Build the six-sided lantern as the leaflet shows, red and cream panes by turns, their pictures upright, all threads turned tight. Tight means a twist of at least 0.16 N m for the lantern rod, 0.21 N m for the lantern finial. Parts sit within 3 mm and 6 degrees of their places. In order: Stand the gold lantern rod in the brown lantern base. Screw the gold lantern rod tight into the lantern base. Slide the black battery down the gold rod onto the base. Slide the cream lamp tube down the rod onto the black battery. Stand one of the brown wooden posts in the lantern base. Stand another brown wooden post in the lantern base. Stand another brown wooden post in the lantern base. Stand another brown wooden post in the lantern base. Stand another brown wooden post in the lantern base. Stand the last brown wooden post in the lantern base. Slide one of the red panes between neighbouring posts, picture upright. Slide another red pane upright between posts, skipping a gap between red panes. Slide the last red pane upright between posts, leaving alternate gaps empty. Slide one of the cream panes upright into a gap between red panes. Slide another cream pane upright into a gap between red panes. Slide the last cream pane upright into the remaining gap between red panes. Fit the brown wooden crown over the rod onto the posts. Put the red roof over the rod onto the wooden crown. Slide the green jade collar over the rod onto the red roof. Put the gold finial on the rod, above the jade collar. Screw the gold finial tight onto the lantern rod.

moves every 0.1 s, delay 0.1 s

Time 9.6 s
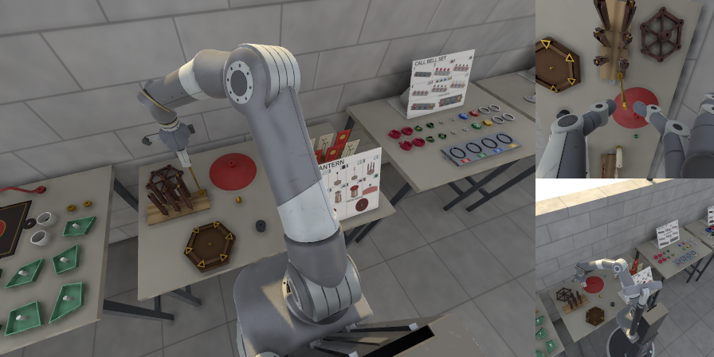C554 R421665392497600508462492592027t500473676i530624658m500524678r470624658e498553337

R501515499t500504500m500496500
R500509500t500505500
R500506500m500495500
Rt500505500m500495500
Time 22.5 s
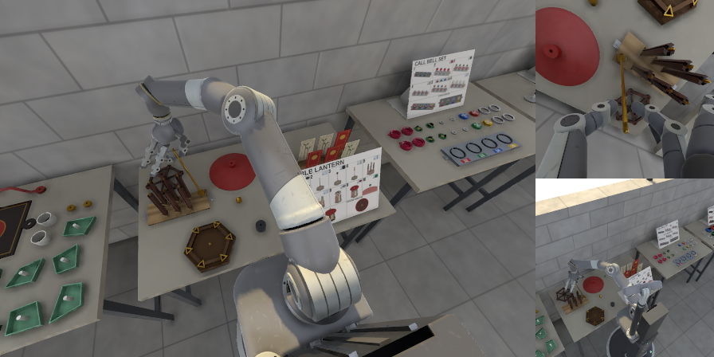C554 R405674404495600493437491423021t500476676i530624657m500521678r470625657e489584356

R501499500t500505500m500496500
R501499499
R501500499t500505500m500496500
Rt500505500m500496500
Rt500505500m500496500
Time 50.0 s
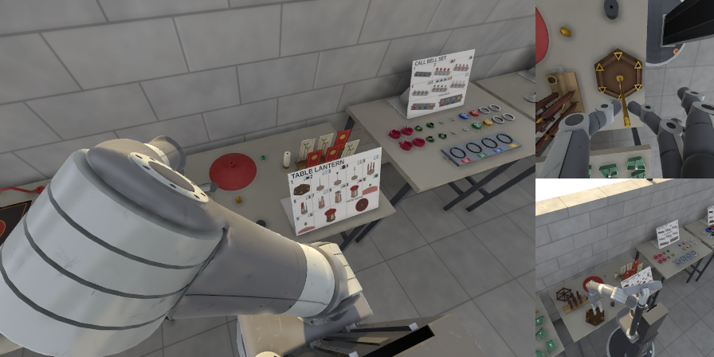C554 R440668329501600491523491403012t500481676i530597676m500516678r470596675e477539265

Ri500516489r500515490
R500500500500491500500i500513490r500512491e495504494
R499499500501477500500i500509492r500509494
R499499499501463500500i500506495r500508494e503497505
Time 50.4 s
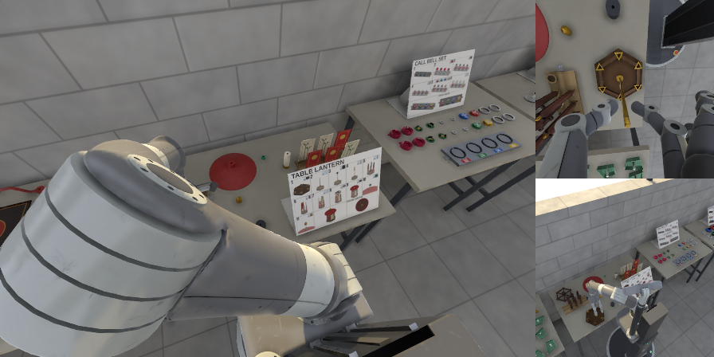C554 R440668329502600491529491405021t500477676i530618662m500521678r470616663e476540264

R500499501500452500500
R500500501500447500500
R500500499500446500500
R500500499500446500500
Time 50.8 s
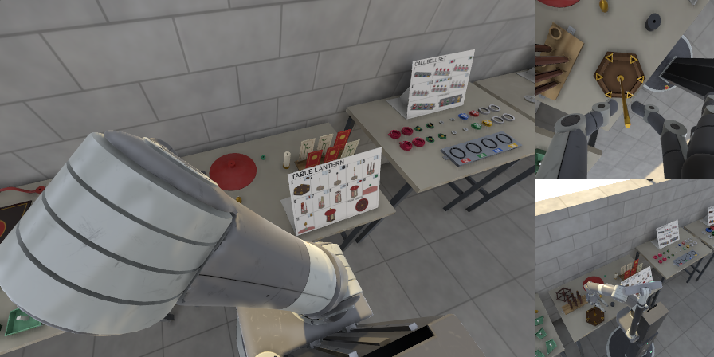C554 R440668329507600495583492446021t500477676i530624657m500521678r470624657e479537268

R500500499500446500500
R500500499500446500500
R500499499500446500500
R501499500500446500500
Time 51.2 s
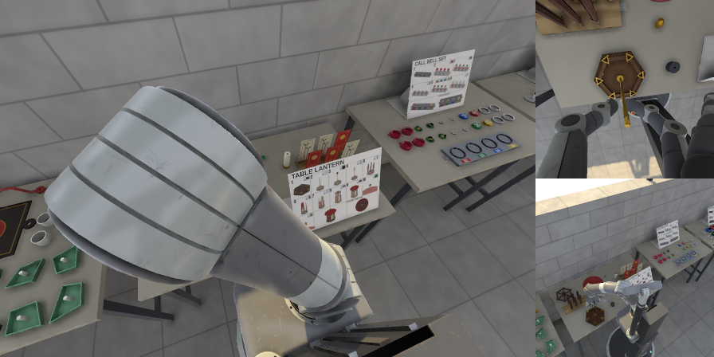C554 R440668328508600502596492527021t500477676i530624657m500521678r470624657e486534274

R501500500500446500500
R501500500500447500500
R500499500500448500500
R501500499500449500500
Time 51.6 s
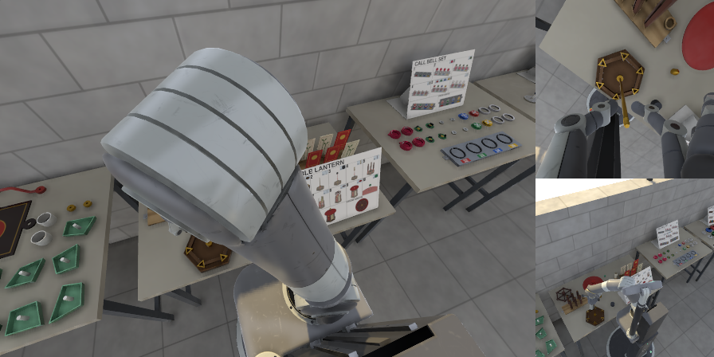C554 R440668329504600507543491590021t500477676i530624657m500521678r470624657e493531278

R501500500500451501500
R501500500500453500500
R501500500500455500500
R501500500500457500500
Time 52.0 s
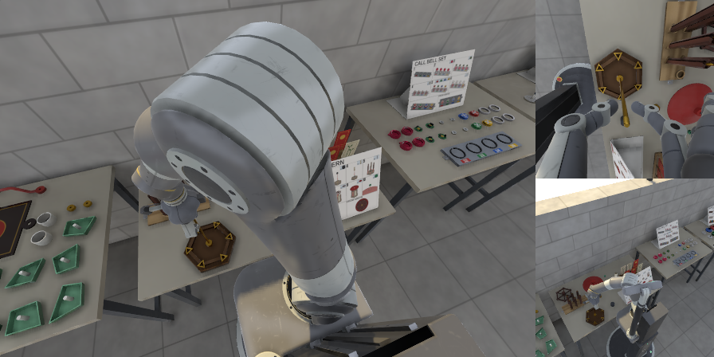C554 R440668328498600509468491594021t500477676i530624657m500521678r470624657e498529282

R501499501500458500500
R501499501499458500500
R500500501499458500500e502501504
R500500501500458500500
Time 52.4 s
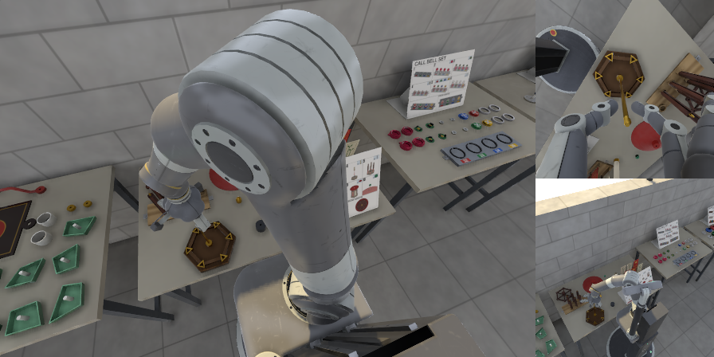C554 R440668329493600505416491554021t500477676i530624657m500521678r470624657e502528285

R500500500500458500500
R500500501500458500500
R500500501500459500500
R500500500500458500500
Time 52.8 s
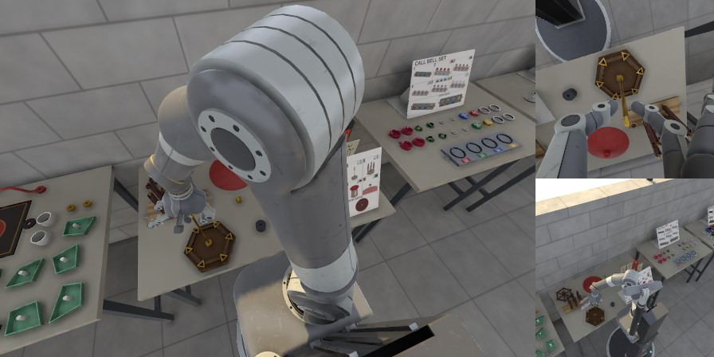C554 R440667329491600500401491491021t500477676i530624657m500521678r470624657e502528287

R500500500500457500500
R500500501500456500500
R500500501500454500500
R500500500500453500500
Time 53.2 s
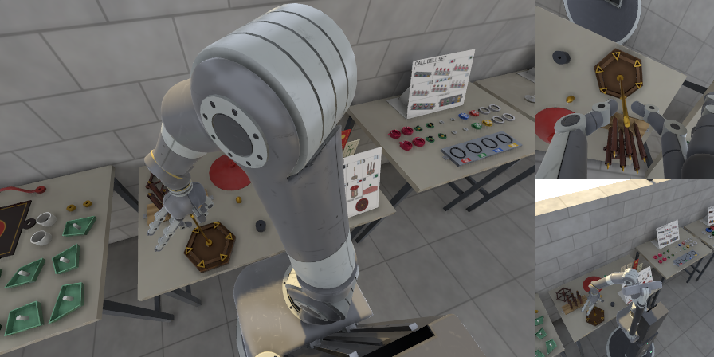C554 R440667329493600495428492431021t500477676i530624657m500521678r470624657e502529291

R499500500500452500500t500506500m500495500
R499500500500450499500
R500500500500452499500t500506500m500495500e493503505
R500500500500460500500t500506500m500494500
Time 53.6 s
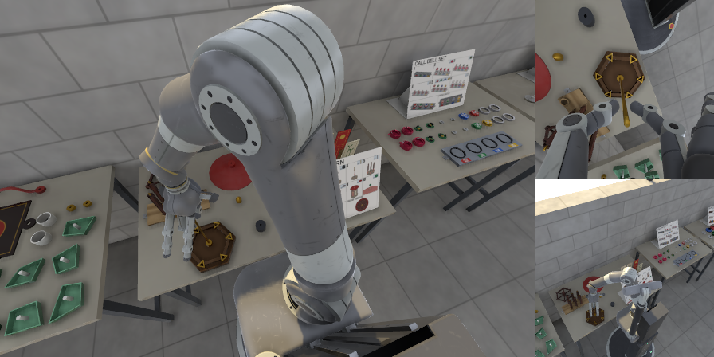C554 R440667329499600492495492400015t500480676i530624657m500518678r470624657e500530295

R500500500500472500500t500506500m500495500
R500500501500486500500t500506500m500494500
Rt500500499m500498500
R500500499500500500500t500507497i500497502m500488495r500497502
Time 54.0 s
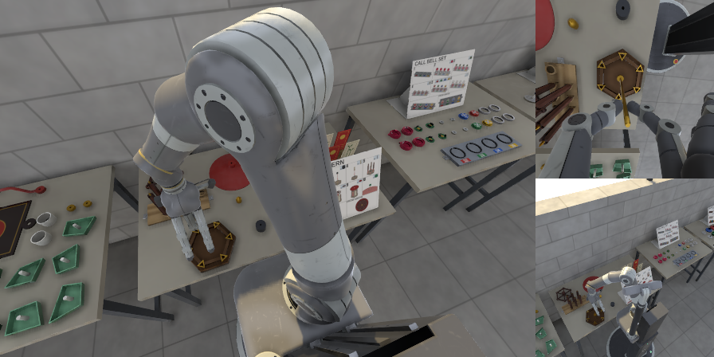C554 R440668329503600492539492408005t500485677i530624657m500514679r470624657e499531296

Rt500514493i500493506m500477488r500493506
R500500500500503500500t500520490i500493506m500471484r500492506
R500500500500515500500t500519491i500492506m500473485r500492506
R500499500500529500500i500492506m500473485r500492506
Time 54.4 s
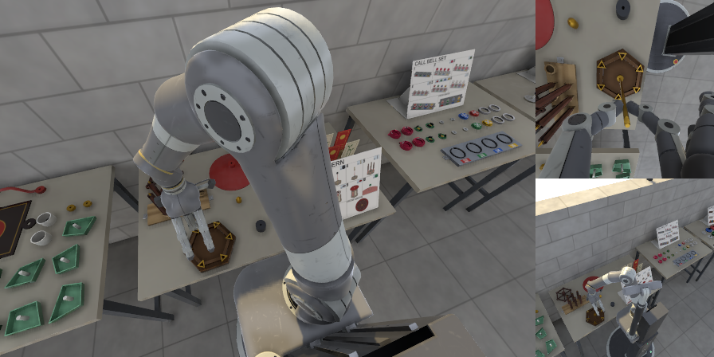C554 R440668329503600492538492408002t500486676i530619662m500511678r470619662e499531296

R501499500500541500500i500492506r500492505
R500499500500548500500i500492505r500492505
R501499500500550500500i500492505r500492505
R501499500500549500500i500492505m500473486r500493504
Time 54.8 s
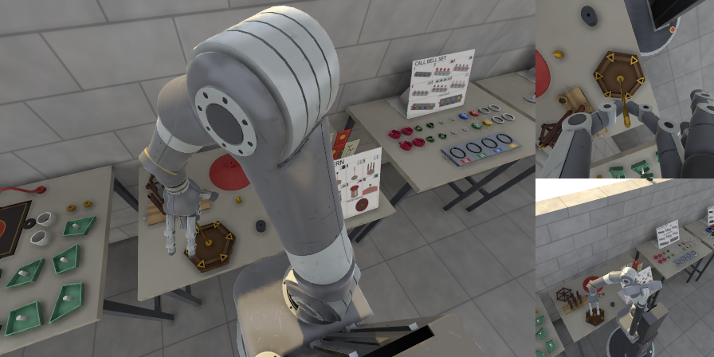C554 R440668329498600492480492402001t500487675i530610669m500511678r470609668e500530294

R500499500500547500500i500492504r500493504
R500499500500546500500r500493504
R500499500500545500500
R500499500500543501500i500495502r500494503e501498489
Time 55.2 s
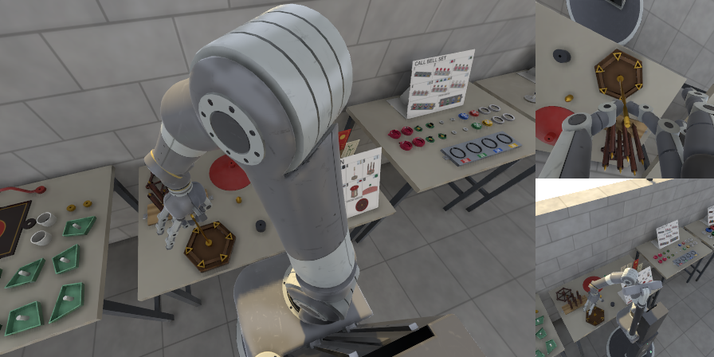C554 R440668329493600495419492442001t500487675i530600674m500511678r470601673e501529291

R500499500500542500500
R500499499500542500500
R500499500500542500500
R500499500501541500500
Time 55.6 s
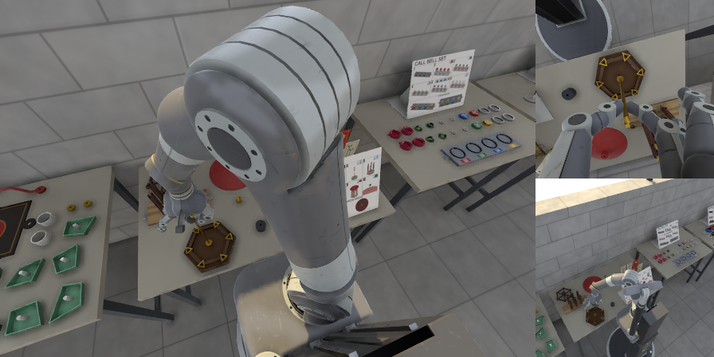C554 R440668329491600500400491505001t500486675i530595676m500511678r470596676e502528287

R499499500501541500500
R499499500500541500500
R499499500500542500500
R499499500500542500500
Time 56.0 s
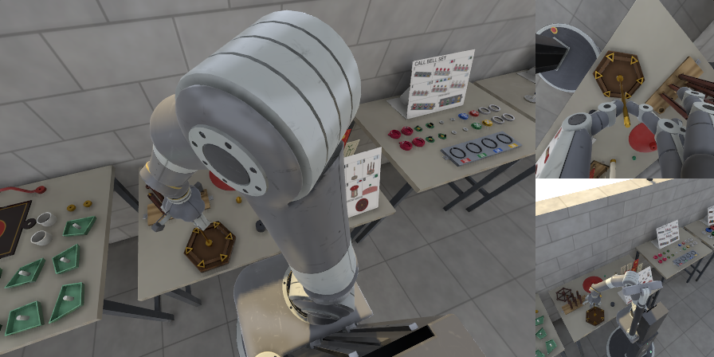C554 R440668328494600506423491564001t500486675i530595676m500511678r470595676e501528284

R500499500500543500500
R500499501500545500500
R500499501500546500500e489504490
R499499500500548500500
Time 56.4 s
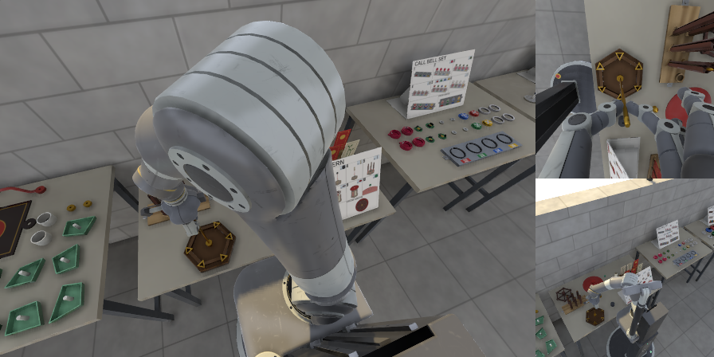C554 R440668328499600508480492598001t500486675i530595676m500511678r470595676e498529282

R499499500500551500500
R500500501500552500500
R500500501500553500500
R500499501500554500500
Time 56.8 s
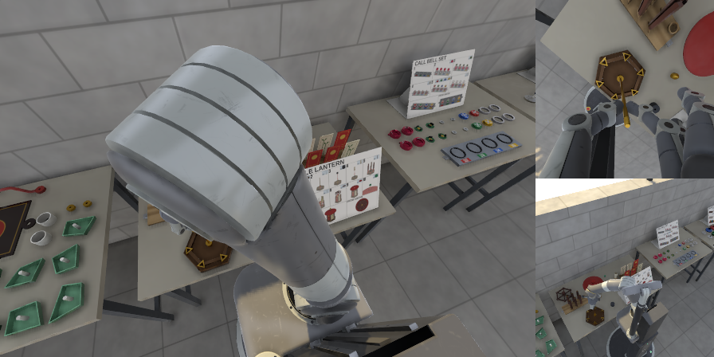C554 R440668328505600507555492583001t500486675i530595676m500511678r470595676e492531277

R500499501500553500500
R500500501500553500500e483508488
R500499501500553500500
R500499500500553499500
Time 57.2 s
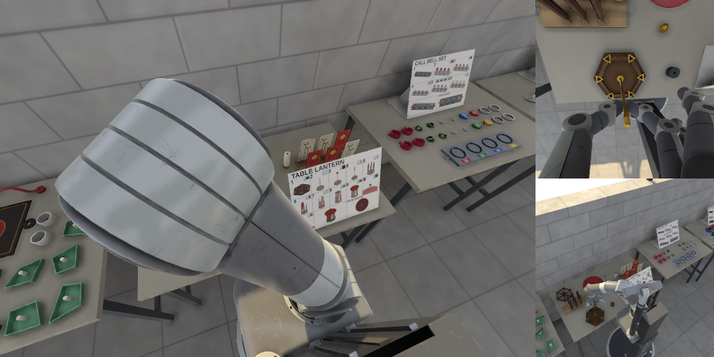C554 R440668329508600501598492515001t500486675i530595676m500511678r470595676e485534273

R501500501500554500500
R501499501500554500500
R501499500500553500500
R501500500500545500500
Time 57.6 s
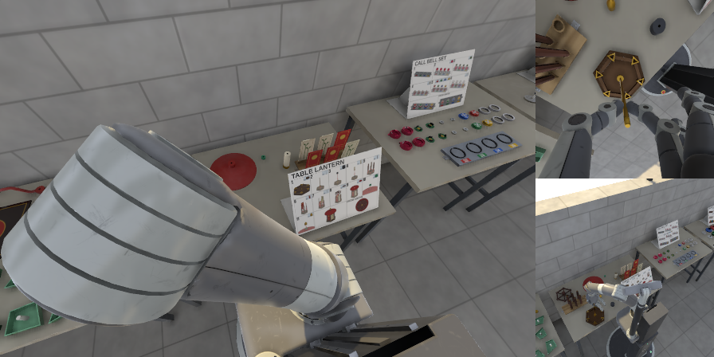C554 R440668329506600494577491437001t500487675i530595676m500511678r470595676e479538268

R501499500500536500500t500515493m500476488e488509486
R500499500500525500500t500507498m500490496
R500500500500515500500t500499500m500501500e490509488
R500499500500507500500t500498500m500502500
